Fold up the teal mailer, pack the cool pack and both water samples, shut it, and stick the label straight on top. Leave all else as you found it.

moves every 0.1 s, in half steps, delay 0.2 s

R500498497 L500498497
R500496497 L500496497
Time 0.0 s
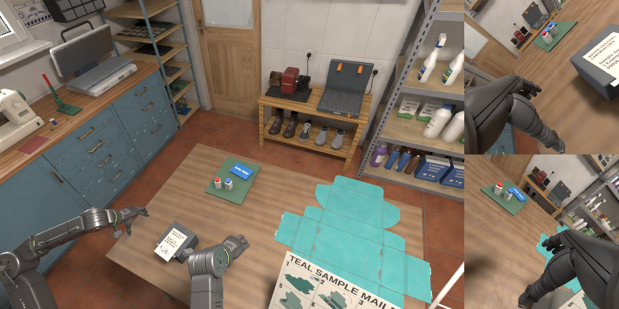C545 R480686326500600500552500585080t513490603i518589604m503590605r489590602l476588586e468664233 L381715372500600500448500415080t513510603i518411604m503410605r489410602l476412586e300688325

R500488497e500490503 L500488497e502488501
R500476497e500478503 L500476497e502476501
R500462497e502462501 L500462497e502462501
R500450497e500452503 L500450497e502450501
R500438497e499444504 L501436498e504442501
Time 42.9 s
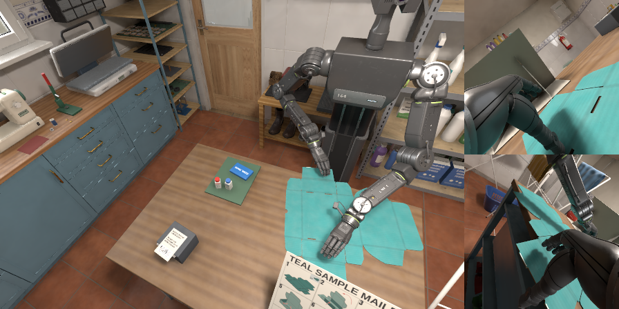C545 R591739452507598480535479409080t512489603i518589604m503590605r489590602l476588586e553681547 L568733348458582460558558557080t511513602i518411604m503410605r489410602l476412586e662686413

hold
R501500498
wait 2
R504474498 L505480496499500502500
R502450494500502500500 L509460492t496508496
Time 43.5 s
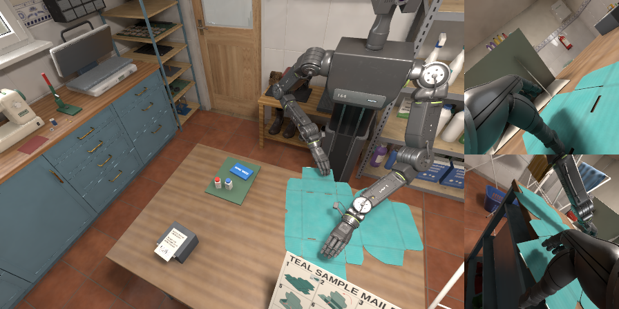C545 R591739452507598480535479409080t512489603i518589604m503590605r489590602l476588586e553681548 L569733348458582460558558557080t512512602i518411604m503410605r489410602l476412586e662686413

R488432483500508500500 L514438481
R464430471497516500500 L526432469499496502500t503496503
R430450447493530500500 L546452439499490502500t504492504
R398474426488542499500 L564478408500484500500t504492504
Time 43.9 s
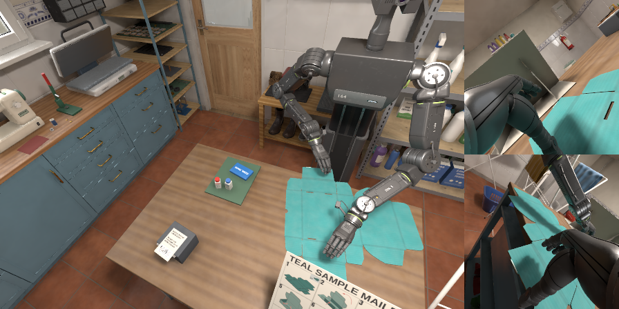C545 R590732450507598480533479408080t512489603i518589604m503590605r489590602l476588586e553681548 L570727345458581459557558557080t508519599i518411604m503410605r489410602l476412586e665684410

R376496409486550499500 L580502385500480500500
R371508405486552499500 L583514377498478499500
R395528423488542499500 L569532402497482500500
R427546447491530498500 L547546435497486500500
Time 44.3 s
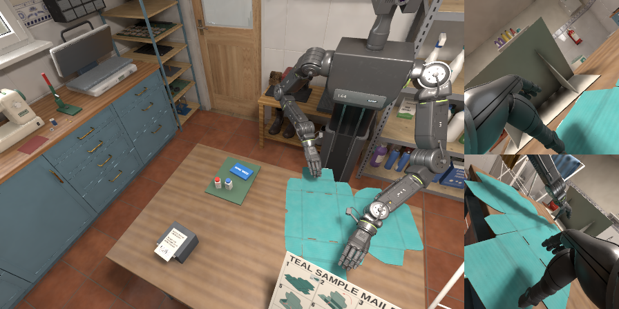C545 R575728439503597474513474404080t512489603i518589604m503590605r489590602l476588586e554683546 L579724331461581456553559562080t512511603i518411604m503410605r489410602l476412586e668680405

R462552471 L523552472
R488546483 L508556503501498498500
R505532484496502502500 L495544524
R522518484496496502500 L483530535504504498500
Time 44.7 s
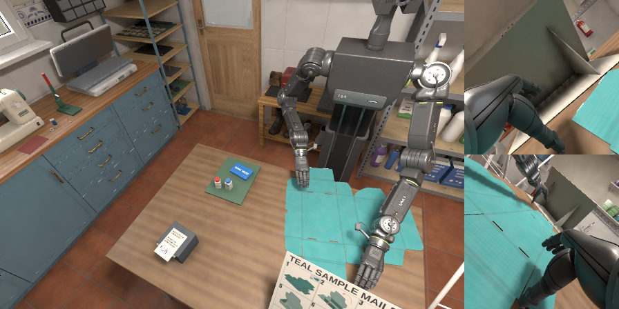C545 R563734430500595470497470405080t512489603i518589604m503590605r489590602l476588586e558688540 L586729319464580452548560564080t512511603i518411604m503410605r489410602l476412586e660682408

R546510505502486501500 L466512545501506498500
R572508531509474502500 L452504554500510500500
R589510552513468502500t503501501 L440502563500514500500t504503500
R597512564514462501500 L433502569500514500500t506504499
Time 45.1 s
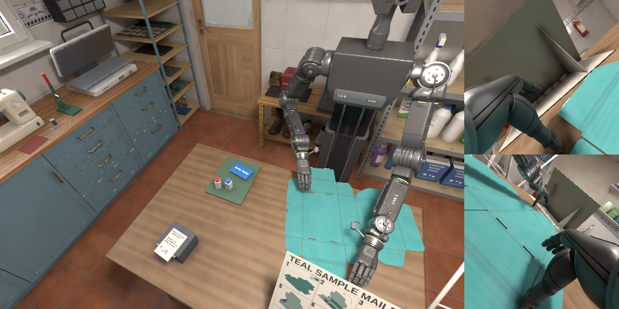C545 R567737429500595469501469405080t510489603i518589604m503590605r489590602l476588586e560690537 L583733324464581454550559564080t509508604i518411604m503410605r489410602l476412586e654684412

R601510566513460502500 L430502573502516501500t508505499
R603508566512458501500t503500500 L432500574500516503500t509506499e496508512
R607504564507458500500 L433500575500516503500t509506499e495508514
R610502560506456499500t500501500 L435500576500516503500t510507498e491508516
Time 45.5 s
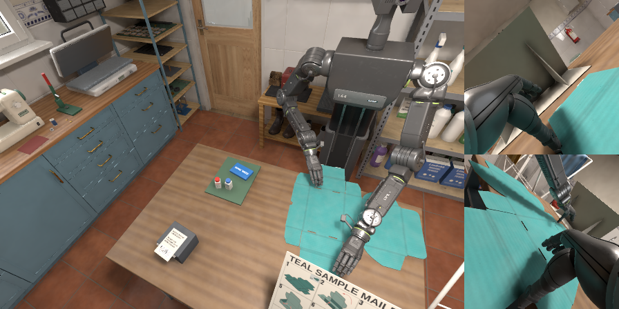C545 R582738438504597477520476405080t513489603i518589604m503590605r489590602l476588586e557687540 L573734334461581457555558560080t508507604i518411604m503410605r489410602l476412586e654685413

R612500557504456498500t499500500 L437502577500514503500t510507498
R606500552501456498500 L438502576500514503500t510507498
R578500539501466498500 L454502558t509507498
L474502538
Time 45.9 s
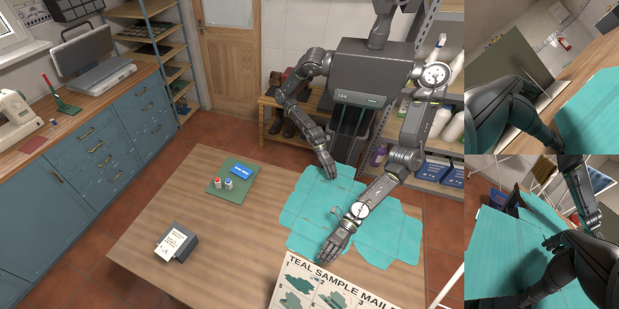C545 R599739447508598481541479411080t513489603i518589604m503590605r489590602l476588586e555686541 L563733345457581460559558555080t511509604i518411604m503410605r489410602l476412586e653685414

Lt510507498
L494502511500502503500
R502500501 Lt512508498
hold
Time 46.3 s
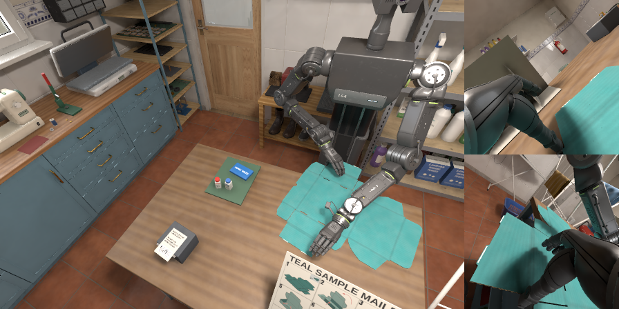C545 R607739450510598482551479417080t513489603i518589604m503590605r489590602l476588586e554686540 L559733350456581462561558553080t510509603i518411604m503410605r489410602l476412586e652685415

Lt513508497
hold
Lt513508497
R498500499
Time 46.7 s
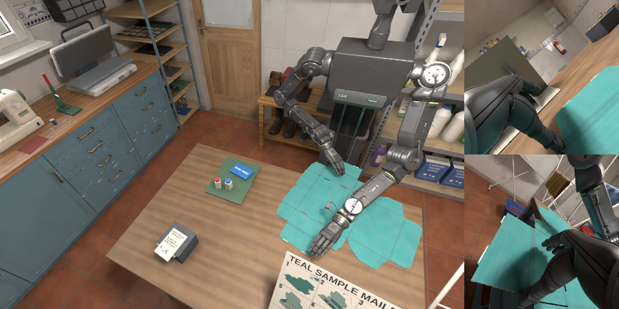C545 R607739450511598482551479417080t513489603i518589604m503590605r489590602l476588586e554686540 L559733350456582462562558553080t511510603i518411604m503410605r489410602l476412586e652685415

hold
hold
R500500500
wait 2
R500474500 L500474507
R497448498500502500500 L501450508
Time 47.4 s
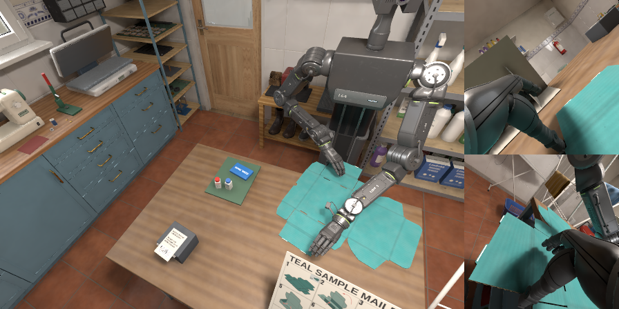C545 R607739450511598482551479417080t513489603i518589604m503590605r489590602l476588586e554686540 L559733350456582462562558553080t513510603i518411604m503410605r489410602l476412586e652685415

R478428489497508500500 L520426517499498502500
R455422476496518499500 L549424532503498500500t494497501
R417436457490532500500 L591444556506496495500t490494502
R380454437486544499500 L625466577509496492500t491494502e654484486
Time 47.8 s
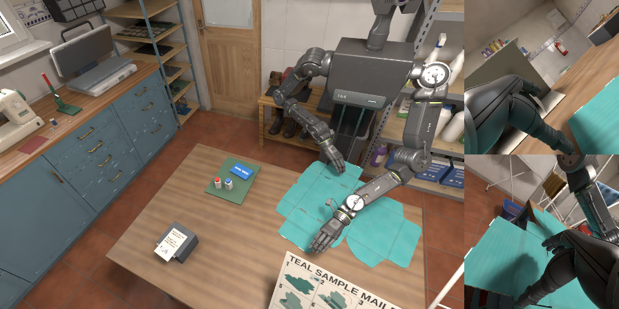C545 R605732449511598482549479416080t513489603i518589604m503590605r489590602l476588586e553686541 L559726350456581461561559553080t523517601i518411604m503410605r489410602l476412586e657684411

R355470423483554500500 L650486590511494488500t496497501e665484507
R341478415481558498500 L656494598511496488500e666478520
R342480411481558498500 L650496603511498488500e653470530
R347482407481556498500 L636498608511502488500e637464534
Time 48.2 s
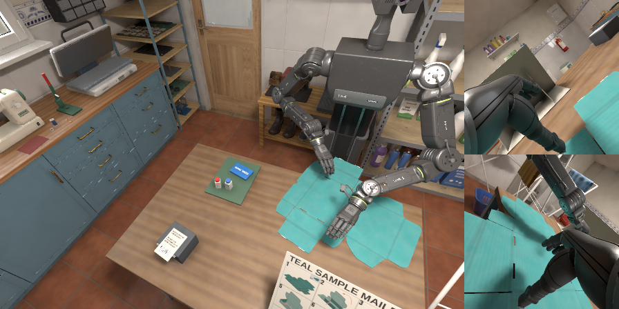C545 R587724439506596473529473408080t513489603i518589604m503590605r489590602l476588586e551684542 L578720361460584463561554557080t513511603i518411604m503410605r489410602l476412586e679681407

R362484404481552498500 L614500614508506489500e617462534
R378488396481548498500 L594504621508512489500
R402492388483540500500 L567506631508520489500
R423494379483532500500 L544510638508528489500
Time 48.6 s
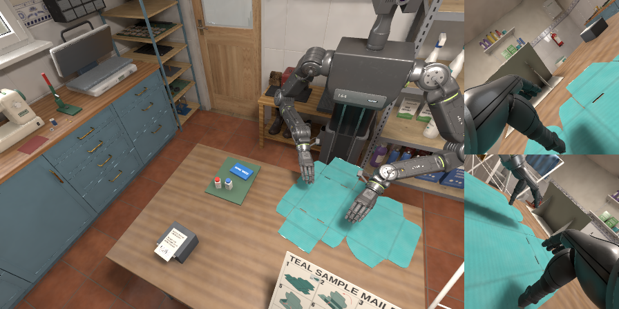C545 R564722425499593464502464407080t513489603i518589604m503590605r489590602l476588586e553687538 L599720377465588468565548559080t513511603i518411604m503410605r489410602l476412586e701677411

R448496370484524501500 L516514648507536488500
R468500363484518501500 L493516655506542489500
R492502354484510501500 L473518662504546491500e487518510
R513506347486502502500e512514358 L459520667504550491500
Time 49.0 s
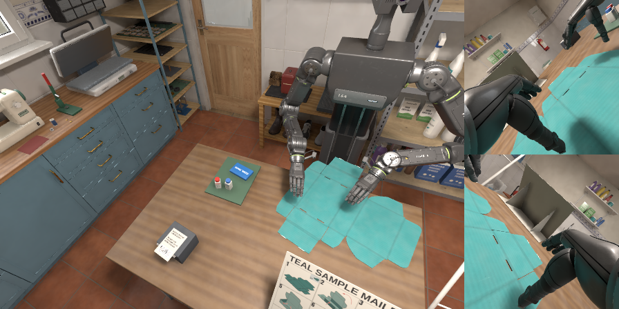C545 R551721406493590457486456411080t513489603i518589604m503590605r489590602l476588586e558694523 L606721398466591475576542550080t513511603i518411604m503410605r489410602l476412586e711673416

R532506341486494502500 L452520669504552491500
R546508337486490502500 L448520671506554489500
R553510334486488502500 L447520673506554489500
R558510333488486503500 L447520673506554489500
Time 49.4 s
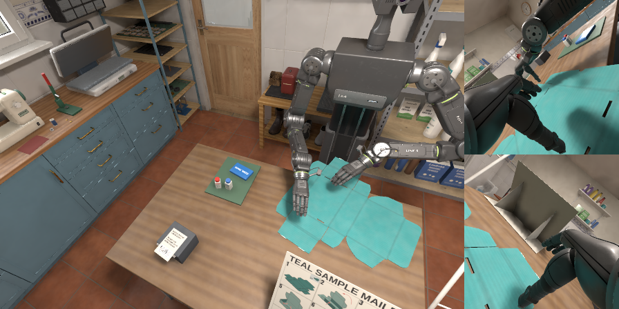C545 R552722382491587451485450415080t513489603i518589604m503590605r489590602l476588586e561698501 L600724423466593486588537530080t513511603i518411604m503410605r489410602l476412586e708677418

R561510333489486502500e522444331 L448520671504554491500e410544503
R558514341489486502500e521424330 L450524663504552491500e405540503
R544530375490488503500e526420352 L461540631503542492500e420532507
R529544414493490502500e538426381 L474554591502530494500
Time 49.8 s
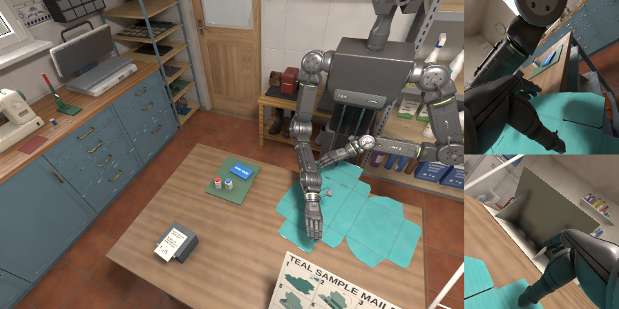C545 R560724356494583445491444417080t513489603i518589604m503590605r489590602l476588586e564693477 L592727450468595497595532505080t513511603i518411604m503410605r489410602l476412586e697684419

R521548458e537446418 L487554550
R517540488e530464450 L495546524501508498500
R511528506e517486480 L499530504503500500500
R506518515 L500520493
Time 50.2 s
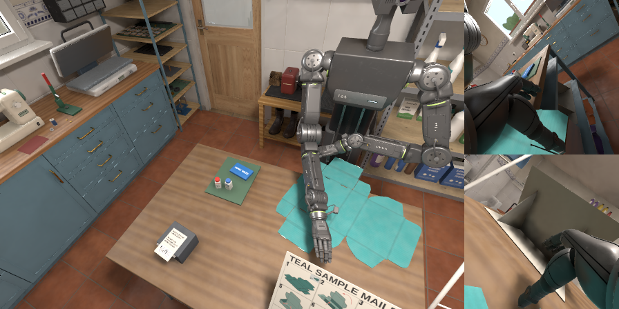C545 R564731342496581441495441419080t513489603i518589604m503590605r489590602l476588586e568682456 L588734463471596502595529491080t513511603i518411604m503410605r489410602l476412586e687689421

R500510520500500500500 L500512483500494500500
R494506528500502500500 L507506478500494500500
R475504546500506500500 L537504481499494494500
R453502565500510500500t500495499 L572504487498498489500t499500500
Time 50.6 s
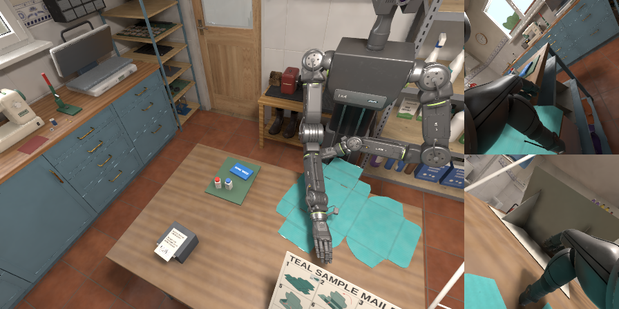C545 R565733343496581441495441419080t513493604i518589604m503590605r489590602l476588586e570682455 L588738462471596503595529492080t514511603i518411604m503410605r489410602l476412586e687689422

R437502580500512500500t499494498 L598506489498498486500
R431502588500512500500t498493498 L610506483498498486500t499500500
R431502591500512500500t498494498 L610504473500492490500
R433502595500514500500t498494498e466532597 L610502460500484493500e600442500
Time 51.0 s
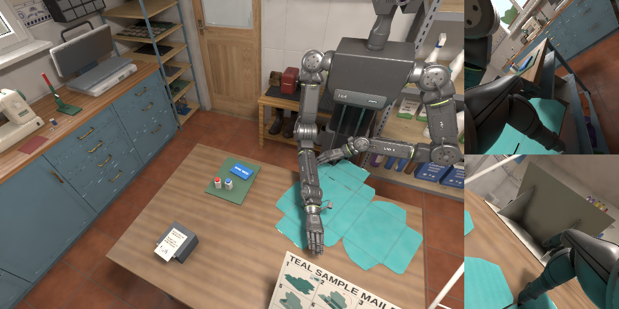C545 R558733352493581442491442419080t514492604i518589604m503590605r489590602l476588586e567688466 L599738459476597502597524494080t513511603i518411604m503410605r489410602l476412586e694687421

R436504597498514499500t497494498e474528598 L604502446500476497500e598438509
R440504600499514502500t497494498e481524598 L598502436498468499500e594436515
R443504602499514502500 L589502425500462500500
R449504604499514502500 L583500417500456500500
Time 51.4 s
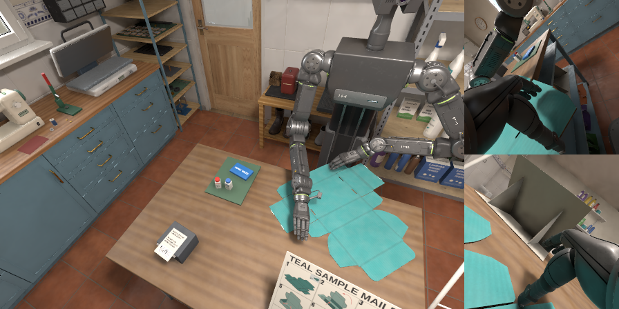C545 R548733366490581443485442420080t514490604i518589604m503590605r489590602l476588586e561694481 L616739452479598500598521503080t513511603i518411604m503410605r489410602l476412586e710678421

R455504606500514500500 L574500408498454499500
R462506609503514500500t498495498 L570500405498452499500
R468506612507512498500 L562500399498452499500
R476506612511512498500 L556500397498454499500
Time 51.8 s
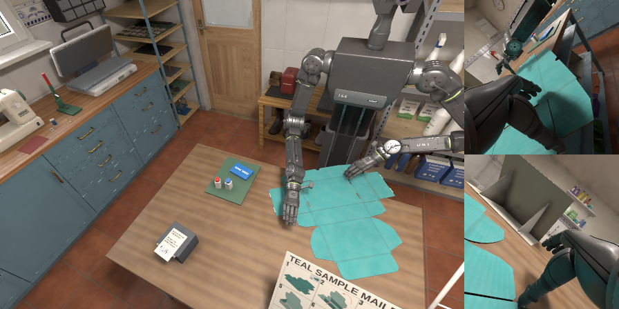C545 R541733382485581444479442421080t513490603i518589604m503590605r489590602l476588586e559697496 L628739439480598496595521525080t513511603i518411604m503410605r489410602l476412586e722669424

R486508612514508498500 L548500393498454499500
R494508614515504496500 L543498390498454499500
R504510614518498496500 L537498388497456500500
R511510608519496494500t499495498 L534498393497458500500e503482482
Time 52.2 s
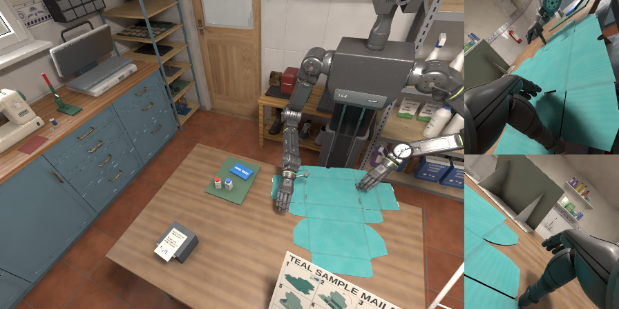C545 R537734399483585449474447420080t512489603i518589604m503590605r489590602l476588586e559697511 L637739422482598491586520547080t513511603i518411604m503410605r489410602l476412586e728662424

R511508578 L523498420497470500500
R507506548510496497500
R504504521t500497499 L504498481500492500500
Rt501498499
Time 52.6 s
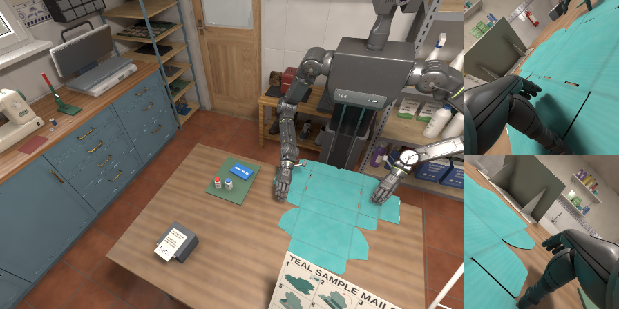C545 R539735414486589457473455415080t511487602i518589604m503590605r489590602l476588586e555693525 L642739407484598487574521564080t513511603i518411604m503410605r489410602l476412586e729659422

hold
Rt501499499
hold
R500500503t502500500 L499496502
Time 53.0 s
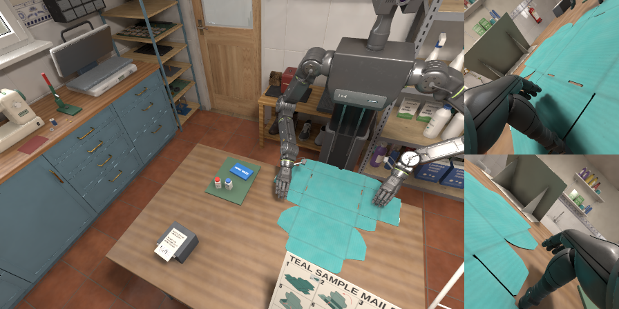C545 R539735415487590458474456414080t511487602i518589604m503590605r489590602l476588586e554692527 L642739405484598487573521565080t513511603i518411604m503410605r489410602l476412586e728659422

R500488503 L496478499
R500474503t502500501 L490454493
R500460503t501501501 L473428472
R500448503t500502501 L456412452
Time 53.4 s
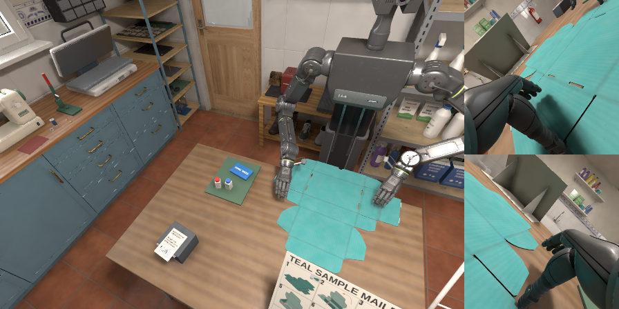C545 R539735416487590458474456414080t513487602i518589604m503590605r489590602l476588586e554692528 L642737405484598487573521565080t512511603i518411604m503410605r489410602l476412586e729658421

R499436502 L440402437
R500426500t499501500 L431398428
R500418500 L427394425
R502418501 L430398427
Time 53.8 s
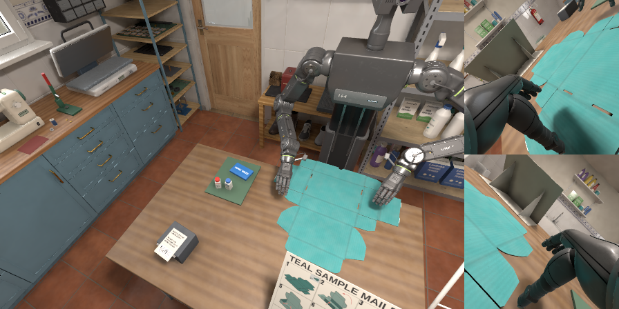C545 R539727416487590458474456414080t513489603i518589604m503590605r489590602l476588586e551691529 L635725397484598486573521566080t512511603i518411604m503410605r489410602l476412586e728655417

R500438503 L449424449
L470454473
hold
hold
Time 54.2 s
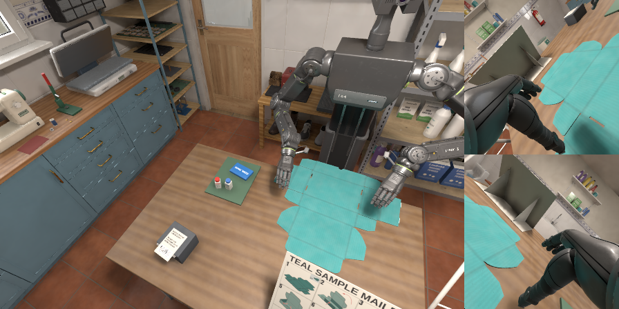C545 R539715415487590458474456414080t513490603i518589604m503590605r489590602l476588586e547689529 L625711387485598487573520565080t512511603i518411604m503410605r489410602l476412586e723654410

hold
hold
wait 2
L500500500
L500502500
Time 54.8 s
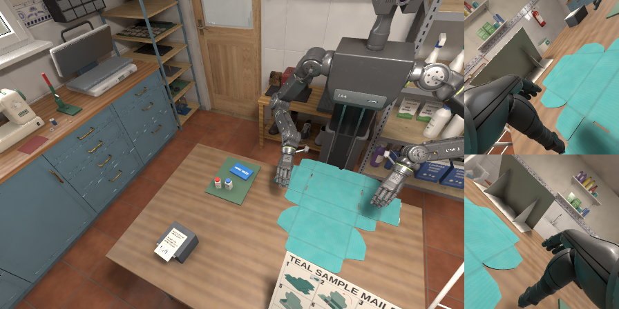C545 R539714416487590458474456414080t513490603i518589604m503590605r489590602l476588586e546688529 L624709386484598487573521565080t512511603i518411604m503410605r489410602l476412586e722654409

hold
hold
hold
hold
B498502499
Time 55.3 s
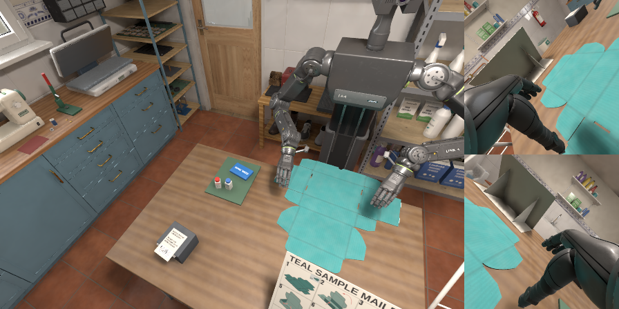C545 R539714416487590458474456414080t513490603i518589604m503590605r489590602l476588586e546688529 L624709386484598487573521565080t512511603i518411604m503410605r489410602l476412586e722654409

B491510497
B482521493
B473531490
B466539487
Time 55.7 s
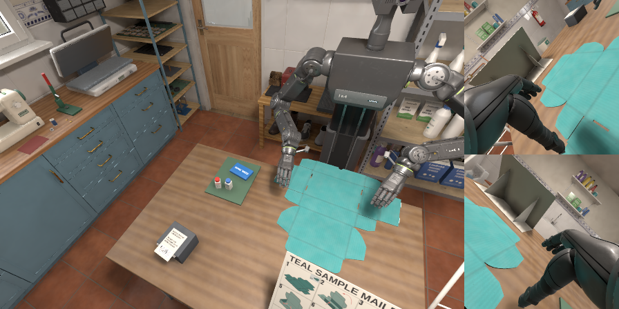C545 R541715417487590458473456414080t513490603i518589604m503590605r489590602l476588586e548688530 L625710386485598487573520565080t512511603i518411604m503410605r489410602l476412586e723654409

L510498503 B460544485
B458547484
B460546484
B463542486
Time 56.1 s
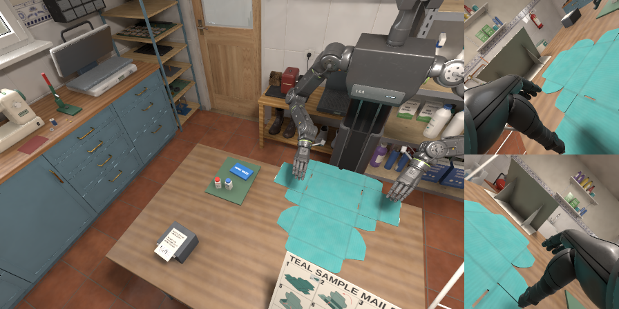C545 R561714426485590459470456415080t513490603i518589604m503590605r489590602l476588586e570688538 L644709393484598487576521562080t512511603i518411604m503410605r489410602l476412586e740654410

B468536488
B476527491
B485517494
hold
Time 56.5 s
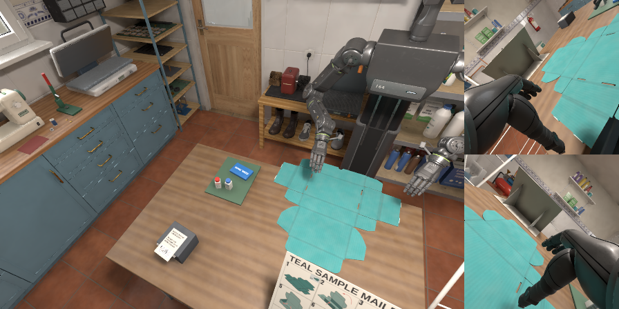C545 R580714434483590459467456417080t513490603i518589604m503590605r489590602l476588586e594688546 L662709397483598488578521559080t512511603i518411604m503410605r489410602l476412586e759654411

hold
hold
hold
hold
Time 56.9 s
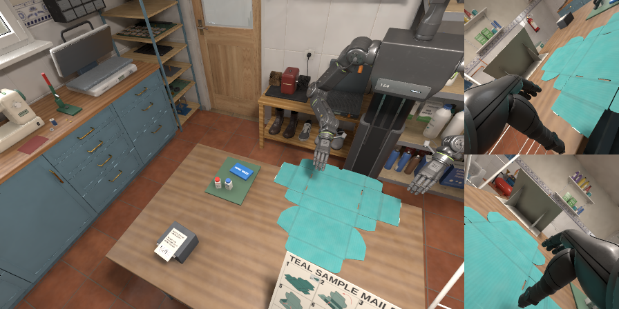C545 R583714435483590459466456417080t513490603i518589604m503590605r489590602l476588586e600688548 L664709398483598488579521558080t512511603i518411604m503410605r489410602l476412586e764655411

hold
hold
hold
hold
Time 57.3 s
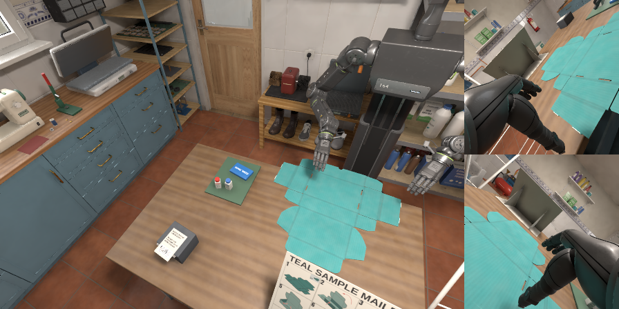C545 R583714435483590459466456417080t513490603i518589604m503590605r489590602l476588586e600688548 L665709398483598488579521558080t512511603i518411604m503410605r489410602l476412586e764654412

R520512487515488496500 L482508474501520496500
R542524474530478493500 L467516447502542494500
R559534465544468491500 L453522422502558491500
R565540461551464489500 L446522409502566494500
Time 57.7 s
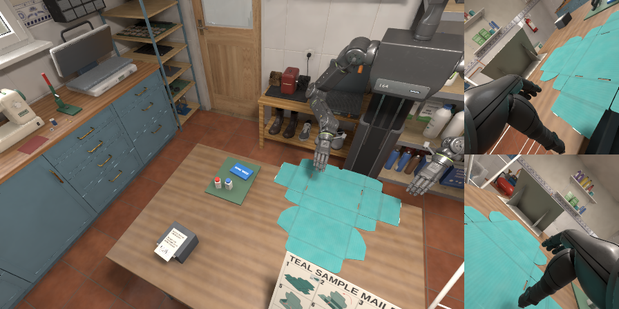C545 R584715434485591462468459415080t513490603i518589604m503590605r489590602l476588586e599688547 L663710396484598489581519555080t512511603i518411604m503410605r489410602l476412586e764654411

R566542459552460487500 L442520404502568494500
R566538462552462487500 L442516401501568496500
R550526473537470491500 L443514399499566494500
R530512487522482494500 L442514398498566493500
